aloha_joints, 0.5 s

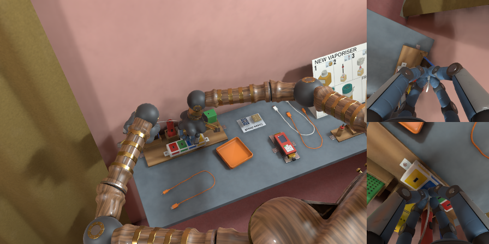R joints 10 68 -90 67 65 -74 -19, 781 80 78, 13 8 -99, 19 98 11, 2, tips 0 -10 177, 15 -1 178, 1 12 178, -13 -1 178. L joints 55 77 -91 103 55 -76 -69, 800 303 250, 44 4 -90, 44 86 25, 7, tips 0 14 177, 8 0 177, 1 -13 177, -14 1 177. Torso joints 506. Base. Camera -44 514 1425, 54 -27 -80, -51 -86 -6
[0.955, 1.342, -1.589, 1.805, 0.965, -1.335, -1.208, 0.03, 0.000, 0.014, 0.177, 0.008, 0.000, 0.177, 0.001, -0.013, 0.177, -0.014, 0.001, 0.177, 0.176, 1.181, -1.563, 1.174, 1.136, -1.289, -0.335, 0.01, 0.000, -0.010, 0.177, 0.015, -0.001, 0.178, 0.001, 0.012, 0.178, -0.013, -0.001, 0.178, 0.506, 0.000, 0.000, 0.000]

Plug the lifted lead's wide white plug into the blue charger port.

[0.952, 1.342, -1.588, 1.798, 0.967, -1.333, -1.212, 0.00, 0.000, -0.005, 0.166, -0.020, 0.000, 0.156, 0.000, 0.015, 0.158, 0.015, 0.000, 0.158, 0.167, 1.166, -1.566, 1.145, 1.130, -1.274, -0.349, 0.00, 0.000, 0.018, 0.157, -0.025, 0.000, 0.145, 0.000, -0.030, 0.143, 0.030, 0.000, 0.144, 0.505, 0.000, 0.000, 0.000]
